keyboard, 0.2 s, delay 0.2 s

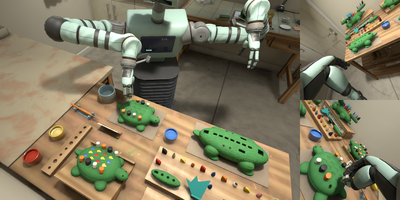R -81 522 502, -2 100 -8, -18 -8 -98, 4, tips 13 32 104, 21 48 106, 5 49 105. L 426 425 626, 0 100 0, -7 0 100, 81, tips 13 10 103, 18 -89 104, 3 -90 105. Base. Camera 632, 1 74 67, 100 -2 0

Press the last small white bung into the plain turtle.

R> d1 w1 x4
